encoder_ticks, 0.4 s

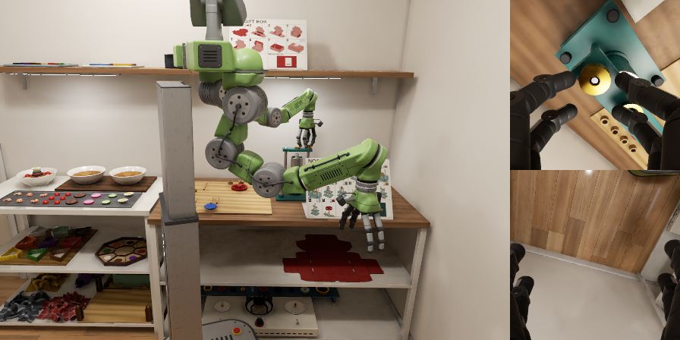R joints 37 -24 75 66 109 161 -19, 378 -422 1014, 0 0 -100, 0 100 0, 126, tips 18 -74 147, 18 74 147, -18 74 147, -18 -74 147. L joints 26 62 -2 50 124 142 130, 632 467 1076, 0 1 -100, -86 -52 0, 36, tips 18 26 147, 18 -26 146, -18 -26 147, -18 26 146. Torso joints 804. Base. Camera -233 -1230 1522, 31 90 -30, 95 -32 1
2473,1773,2903,2803,3283,3881,1833,126,18,-74,147,18,74,147,-18,74,147,-18,-74,147,2343,2754,2028,2613,3463,3661,3524,36,18,26,147,18,-26,146,-18,-26,147,-18,26,146,804,0,0,2048

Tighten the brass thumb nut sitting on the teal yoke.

2473,1773,2903,2803,3283,3881,1833,126,18,-74,147,18,74,147,-18,74,147,-18,-74,147,2343,2749,2027,2622,3455,3671,3593,35,18,24,147,18,-26,146,-18,-25,146,-18,25,146,804,0,0,2048
